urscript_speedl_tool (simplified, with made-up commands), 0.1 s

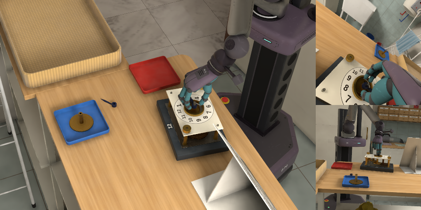R 174 1237 1142, 0 100 0, -96 0 -27, 28, tips 15 26 124, 24 69 125, 6 68 125, -10 40 66, -22 39 60. Camera 1363, 3 74 67, 100 -4 0

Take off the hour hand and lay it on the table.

speedl(in_tool([0.000, 0.000, 0.000, 0.00, 0.00, 0.00]), a=5)
rq_move(181)
set_thumb([0.000, 0.000, 0.000])
set_index([0.000, 0.000, 0.000])
set_middle([0.000, 0.000, 0.000])
set_ring([0.000, 0.000, 0.000])
set_little([0.000, 0.000, 0.000])
